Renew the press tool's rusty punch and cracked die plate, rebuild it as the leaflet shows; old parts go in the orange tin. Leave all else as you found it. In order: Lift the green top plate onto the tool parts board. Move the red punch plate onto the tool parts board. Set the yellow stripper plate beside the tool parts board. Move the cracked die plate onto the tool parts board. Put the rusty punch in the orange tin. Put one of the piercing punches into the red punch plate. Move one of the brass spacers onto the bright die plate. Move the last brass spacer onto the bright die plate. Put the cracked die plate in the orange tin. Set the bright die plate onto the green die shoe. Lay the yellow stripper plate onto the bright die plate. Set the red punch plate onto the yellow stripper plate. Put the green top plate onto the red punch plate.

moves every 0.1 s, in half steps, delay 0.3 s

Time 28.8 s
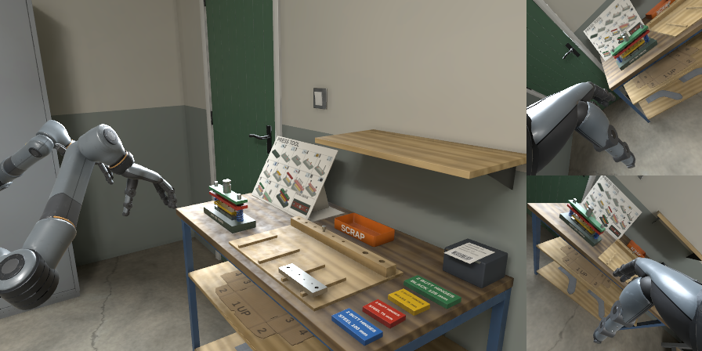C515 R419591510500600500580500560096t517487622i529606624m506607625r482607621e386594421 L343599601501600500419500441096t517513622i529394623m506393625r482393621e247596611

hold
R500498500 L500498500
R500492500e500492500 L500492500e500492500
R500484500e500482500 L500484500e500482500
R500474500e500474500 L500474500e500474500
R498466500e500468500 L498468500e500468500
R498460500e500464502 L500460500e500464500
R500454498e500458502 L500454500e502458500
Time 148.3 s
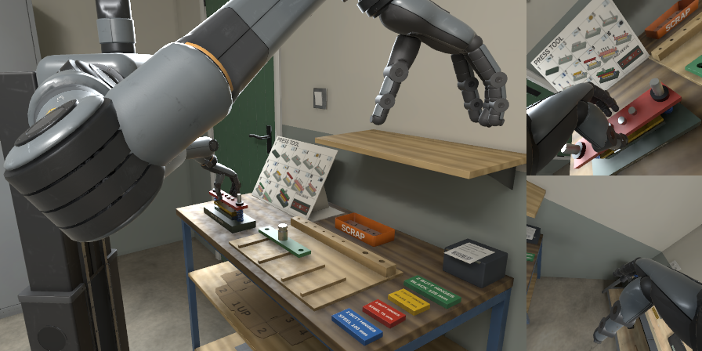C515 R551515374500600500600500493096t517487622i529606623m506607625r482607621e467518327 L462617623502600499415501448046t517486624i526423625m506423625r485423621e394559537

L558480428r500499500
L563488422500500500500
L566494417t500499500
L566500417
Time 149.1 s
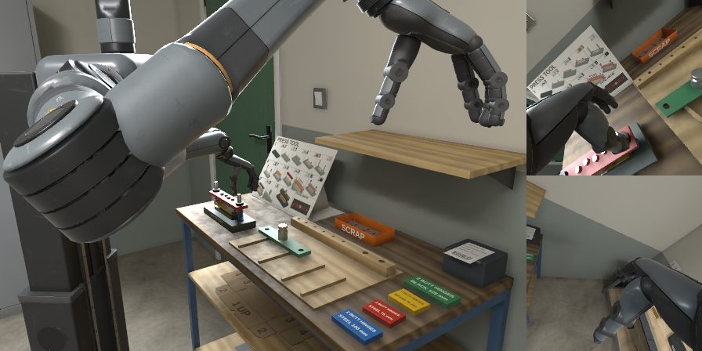C515 R551515373500600500600500493096t517487622i529606623m506607625r482607621e467518327 L483607596501600500415501447060t517492624i527415625m506415625r484415621e395565526

L561532422500500500500e514512498
L561532422e520516496
L559532424e523514502
L558532427e528518497
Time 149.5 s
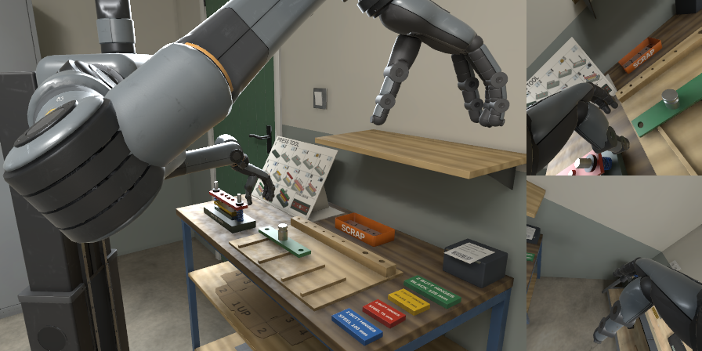C515 R551515373500600500600500493096t517487622i529606623m506607625r482607621e467518327 L497613579501600500415501447060t517492624i527415625m506415625r484415621e398569523

L546526441500500500500e529520491
L533518457e520514496
L516510477e509504504
hold
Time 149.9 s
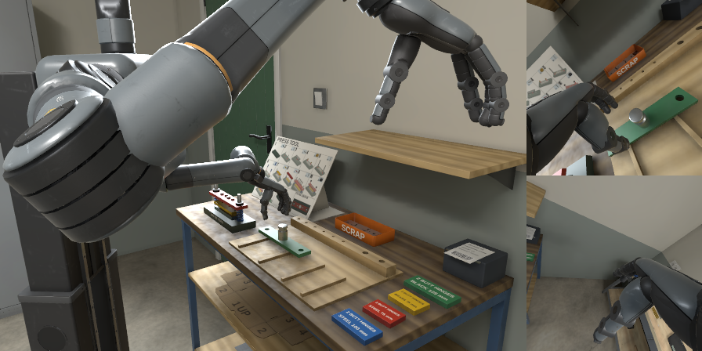C515 R551515373500600500600500493096t517487622i529606623m506607625r482607621e467518327 L509620563501600500415500447060t517492624i527415625m506415625r484415621e404573521

hold
hold
hold
hold
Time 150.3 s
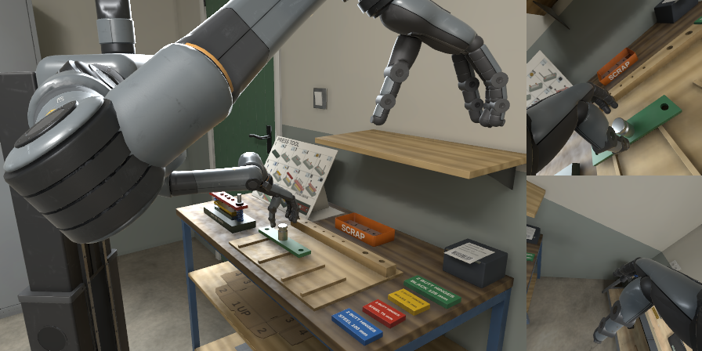C515 R551515373500600500600500493096t517487622i529606623m506607625r482607621e467518327 L513622558500600500415500447060t517492624i527415625m506415625r484415621e405574522

L500500502
L499500504
hold
hold
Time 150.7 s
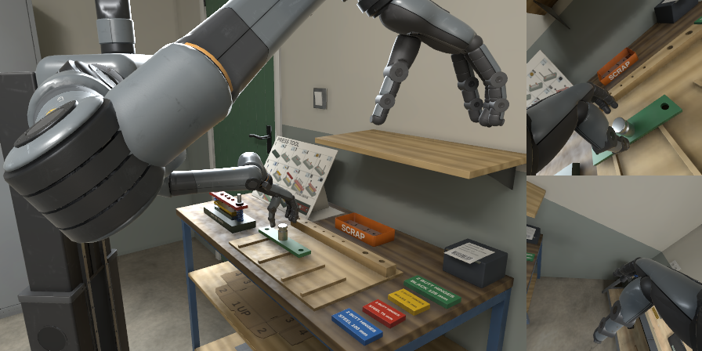C515 R551515373500600500600500493096t517487622i529606623m506607625r482607621e467518327 L512622558500600500415500447060t517492624i527415625m506415625r484415621e405574522

hold
L502522500t500498500i500502500m500502500r500502500
L502542500t500493500i500504500
L502554500t500499500i500502500
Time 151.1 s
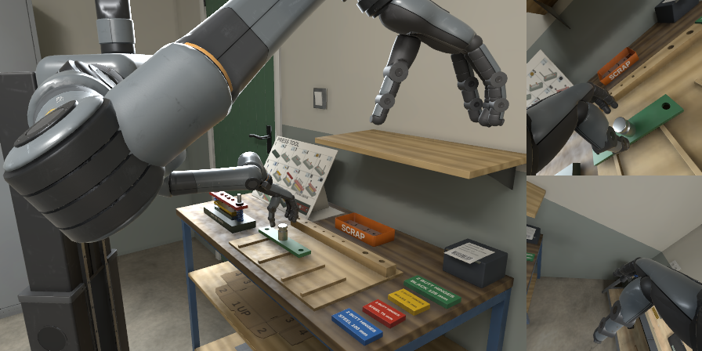C515 R551515373500600500600500493096t517487622i529606623m506607625r482607621e467518327 L512622559501600500415500447060t517492624i527415625m506415625r484415621e405574522

L500558500t500492500i500505500m500503500e504502501
L500552500t500502500i500499500m500501500e501496516
L498542500t500499500i500502500m500503500r500503500e502496514
L500524500t500495500i499507500m500507500r501508500
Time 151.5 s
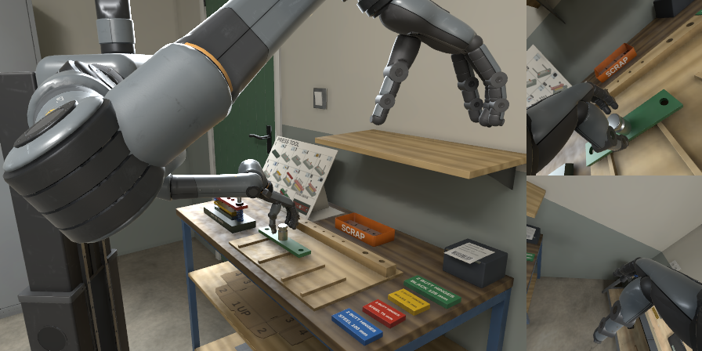C515 R551515373500600500600500493096t517487622i529606623m506607625r482607621e467518327 L513631559500600500415500447054t517488624i527418625m506417625r484417621e407575521

L500510500m500508500r501509500
Lt500492499i500504499m500502499
Lt501481497i499508499m500503499
Lt502470492i499514497m500506498r500504499
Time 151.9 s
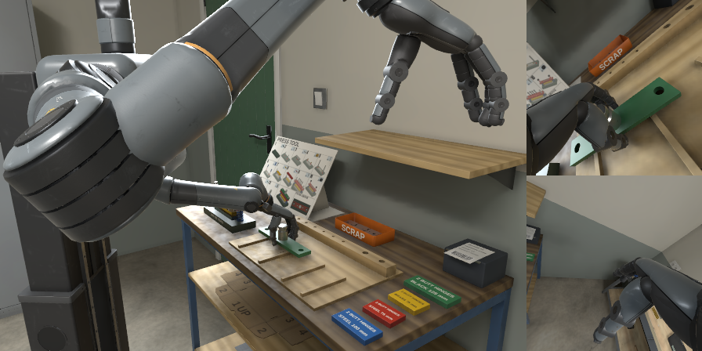C515 R551515374500600500600500493096t517487622i529606623m506607625r482607621e467518327 L513639559501600500415500447046t517485624i526422625m506422625r485422621e407574523

Lt503468491i499516497m500508498r500505499
L500496502t503467491i499519496m500511498
L497480505
L492458512
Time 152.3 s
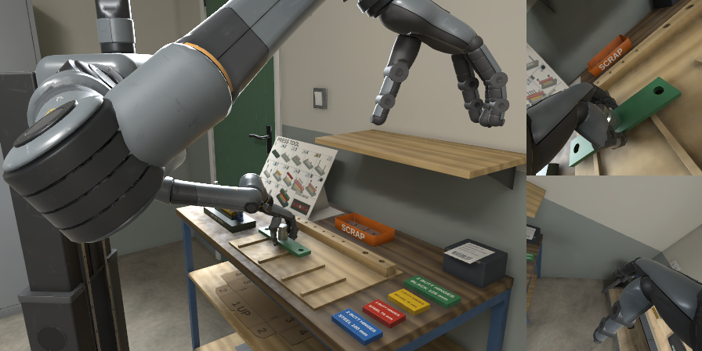C515 R551515373500600500600500493096t517487622i529606623m506607625r482607621e467518327 L512639559501600500415500447042t517482624i526423625m506423624r485423621e407574523

L481428528t503467490
L467400541
L458396548
L458402548
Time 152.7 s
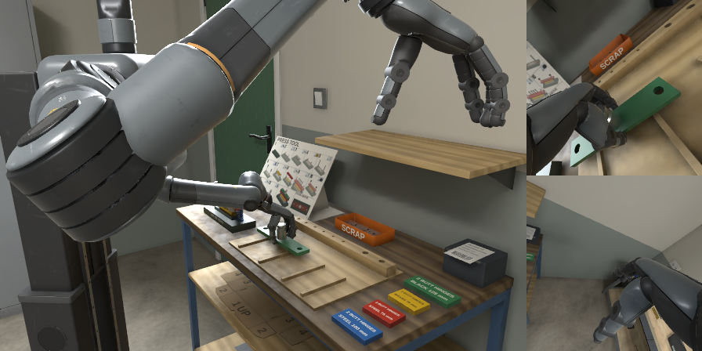C515 R551515374500600500600500493096t517487622i529606623m506607625r482607621e467518327 L511635561500600499415500447042t517482624i526424625m506424625r485424621e404572525

L458408550
L460414550
L455438555
L448464562
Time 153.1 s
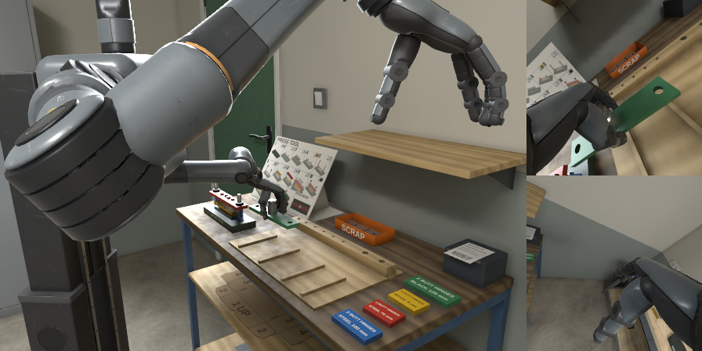C515 R551515374500600500600500493096t517487622i529606623m506607625r482607621e467518327 L502615572501600500415500447042t517482624i526424625m506424625r485424621e395562533

L440482572e476470502
L435490579e484488493
L431496582e495506485
L433494581e505516483
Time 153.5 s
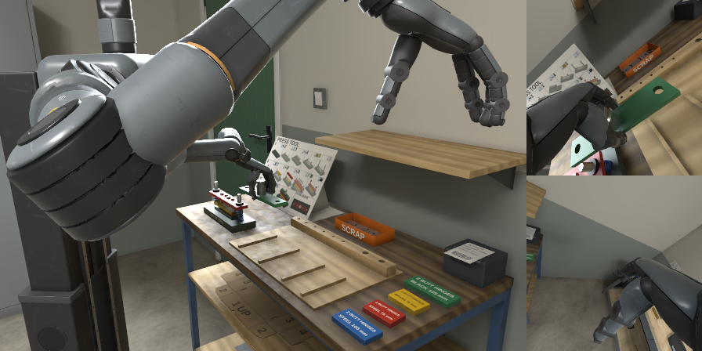C515 R551515374500600500600500493096t517487622i529606623m506607625r482607621e467518327 L492605585501600500415500447042t517482624i526424625m506423625r485424621e389553536

L435492581e502502500
L433492581e504498509
L431492580e508500513
L436494575e507494519
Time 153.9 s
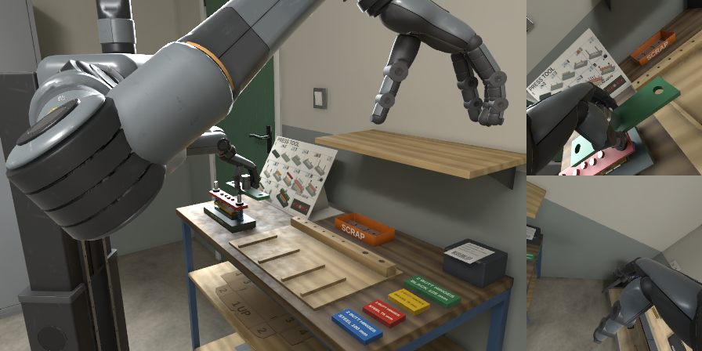C515 R551515374500600500600500493096t517487622i529606623m506607625r482607621e467518327 L478606603501600499415501447042t517482624i526424625m506423625r485423621e388555534

L450494562e502486524
L465494543e502488520
L481490520e500492510
Le498496502
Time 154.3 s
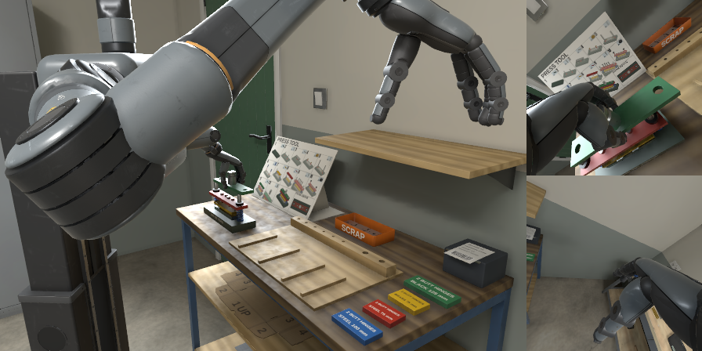C515 R551515374500600500600500493096t517487622i529606623m506607625r482607621e467518327 L464607620501600500415501447042t517482624i526424625m506423625r485423621e390554537

L499488496
hold
hold
hold
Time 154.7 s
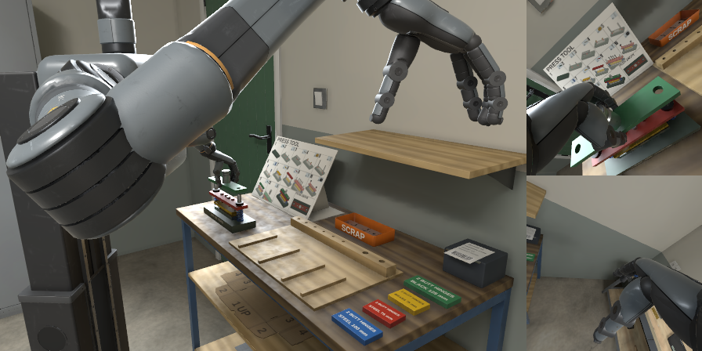C515 R551515374500600500600500493096t517487622i529606623m506607625r482607621e467518327 L461607624501600500415501447042t517482624i526424625m506423625r485424621e390553539

L499488496
L499486494
hold
hold
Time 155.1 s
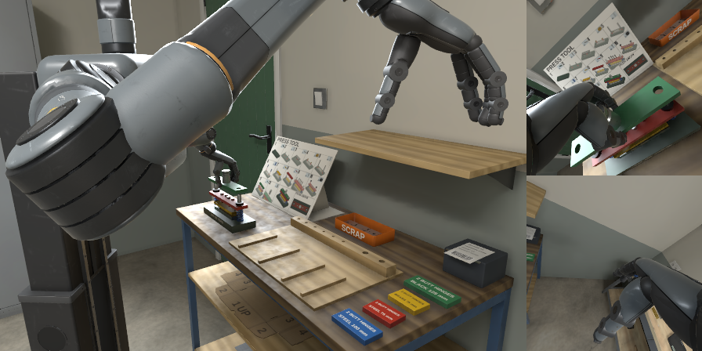C515 R551515374500600500600500493096t517487622i529606623m506607625r482607621e467518327 L461608624501600500415501447042t517482624i526424625m506423625r485423621e390553539

hold
hold
L499490496502500500500
L499490496504502501500
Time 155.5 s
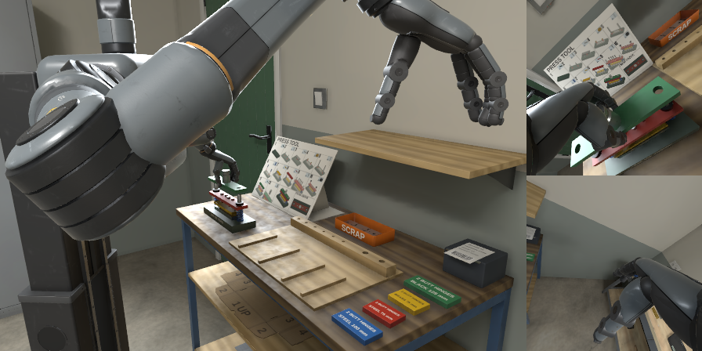C515 R551515374500600500600500493096t517487622i529606623m506607625r482607621e467518327 L461607624501600500415501447042t517482624i526424625m506423625r485423621e390553538

L499494496
L499498496
L499500496
L499500496
L499500496
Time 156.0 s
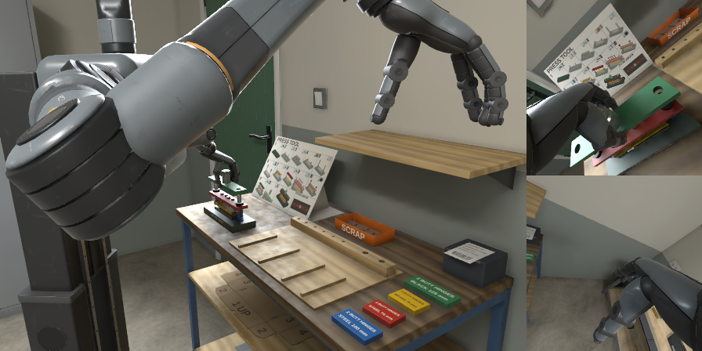C515 R551515374500600500600500493096t517487622i529606623m506607625r482607621e467518327 L461608624500600502415501448042t517482624i526424625m506423625r485424621e390553538

L499500496
L500500498
L500500498
L500500498
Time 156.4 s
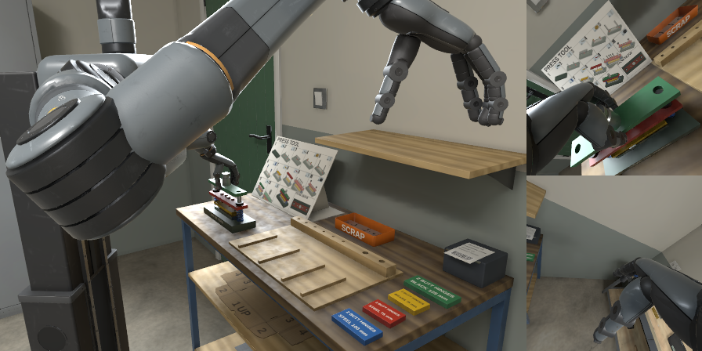C515 R551515374500600500600500493096t517487622i529606623m506607625r482607621e467518327 L461611623500600501415501448042t517482624i526424625m506423625r485424621e391554538

L499500496
L499502496
L499500496
L500500498
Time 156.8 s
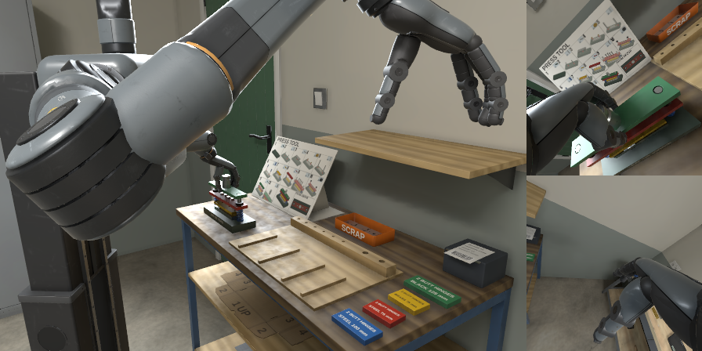C515 R551515374500600500600500493096t517487622i529606623m506607625r482607621e467518327 L461613624500600501415501448042t517482624i526424625m506423625r485424621e391555538

L498500498
L499500496
L499500496
L500498498
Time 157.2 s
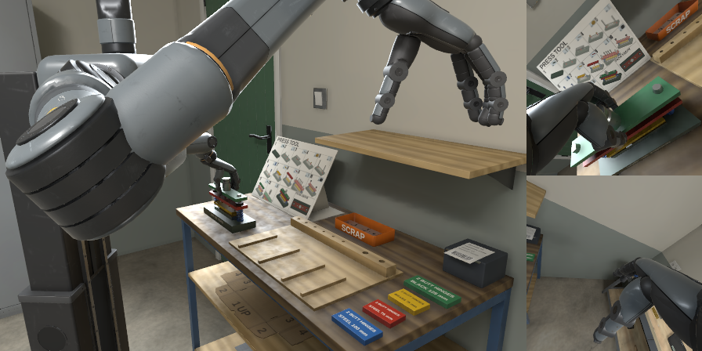C515 R551515374500600500600500493096t517487622i529606623m506607625r482607621e467518327 L461616624500600501415501448042t517482624i526424625m506423625r485424621e392556538

L500494498
hold
hold
L499500496t502478495i499512498m500507498r500503499
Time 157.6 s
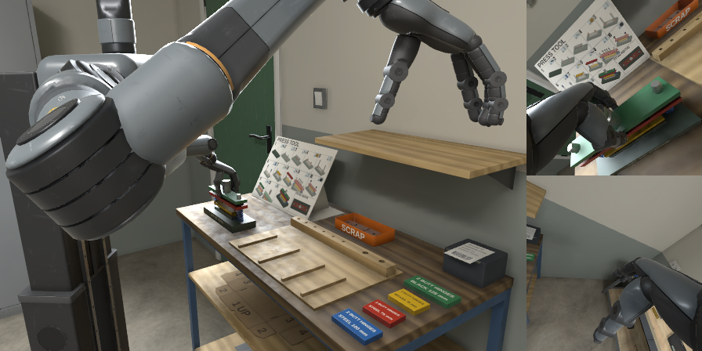C515 R551515374500600500600500493096t517487622i529606623m506607625r482607621e467518327 L461617624500600502415501448042t517482624i526424625m506423625r485424621e392556537

Lt500495500i500503500m500502500r500501500
Lt500501500i500499500m500499500r500499500
L498494498
L498476498i500499500m500499500r500499500
L498454498t500501500i500499500m500499500r500498500
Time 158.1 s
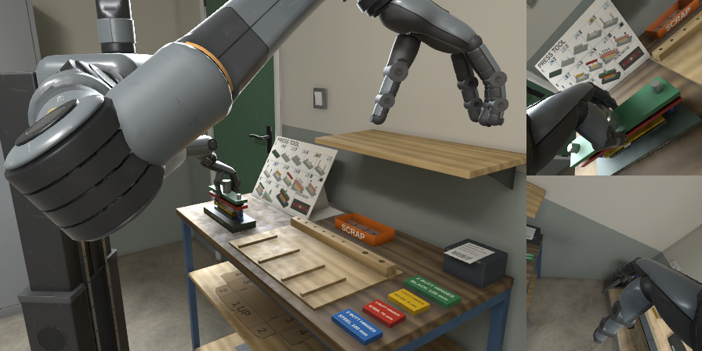C515 R551515374500600500600500493096t517487622i529606623m506607625r482607621e467518327 L461617623501600502415502448044t517483624i526423625m506423625r485423621e393557537

L500428498t500507500i501494500m500494500r499494500
L497410496t500511500i501489500m500489500r499489500e486482501
L482410489t500514500i501485500m500485500r499485500e494508481
L464424478i501490500m500490500r499490500e494520465
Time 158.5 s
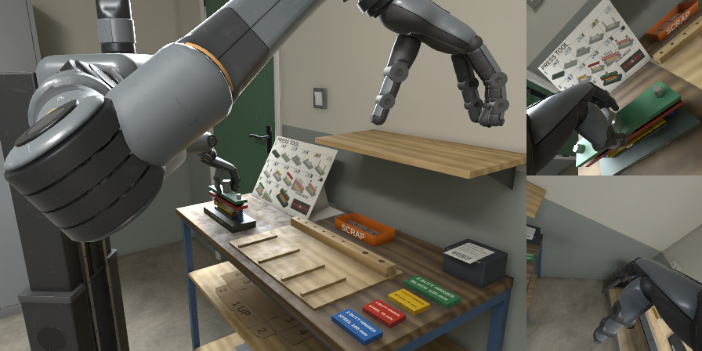C515 R551515374500600500600500493096t517487622i529606623m506607625r482607621e467518327 L461610623500600502415501448046t517484624i526422625m506421625r485421621e390553538

L459446475i500496499m500496499r500496500e494518465
L466468480e499516472
L482488489i500501500e503512485
L495498497
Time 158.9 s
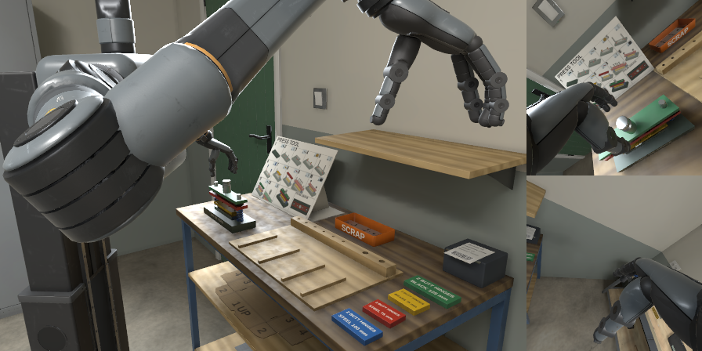C515 R551515373500600500600500493096t517487622i529606623m506607625r482607621e467518327 L456592620500600502415502448075t517498624i528407625m506407625r483407621e388556532

hold
Lt500499500
hold
hold
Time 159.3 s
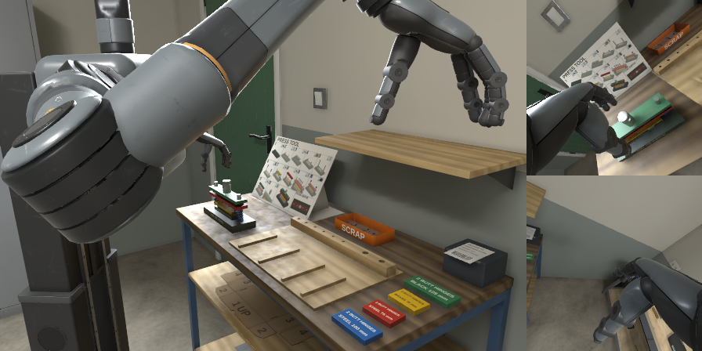C515 R551515373500600500600500493096t517487622i529606623m506607625r482607621e467518327 L452590618500600502415501448075t517500624i528408625m506408624r483407621e389557530

hold
L500502502
hold
hold
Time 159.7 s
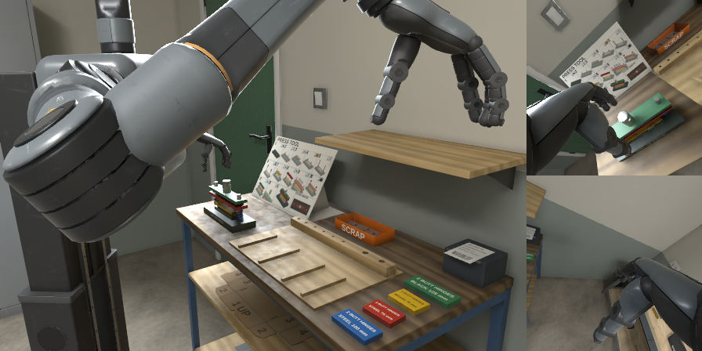C515 R551515373500600500600500493096t517487622i529606623m506607625r482607621e467518327 L452590618500600502415501448074t517499624i528408625m506408624r483407621e389557530

hold
hold
hold
hold
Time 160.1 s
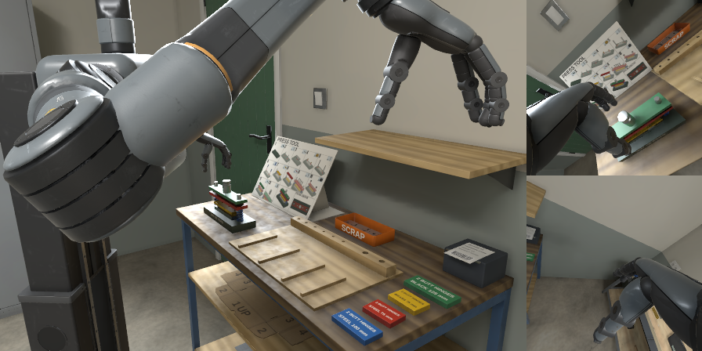C515 R551515373500600500600500493096t517487622i529606623m506607625r482607621e467518327 L452590618500600502415501448074t517499624i528408625m506408624r483407621e389557530

hold
hold
hold
hold
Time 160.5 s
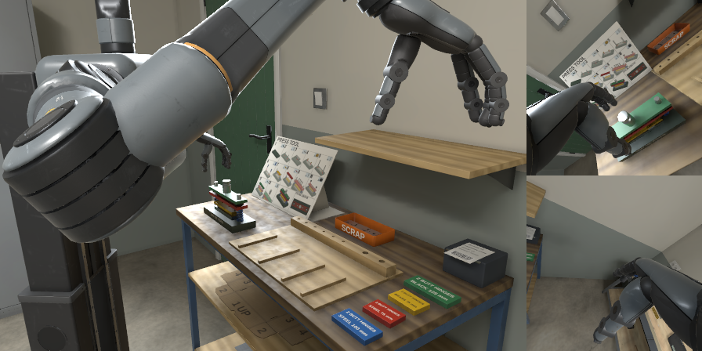C515 R551515373500600500600500493096t517487622i529606623m506607625r482607621e467518327 L452590618500600502415501448074t517499624i528408625m506408624r483407621e389557530

hold
hold
hold
hold
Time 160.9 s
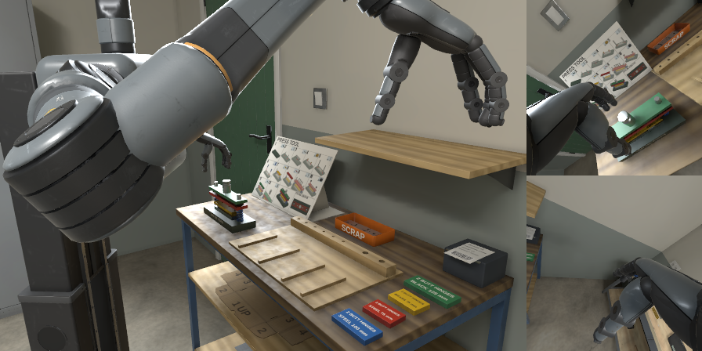C515 R551515373500600500600500493096t517487622i529606623m506607625r482607621e467518327 L452590618500600502415501448074t517499624i528408625m506408624r483407621e389557530

done
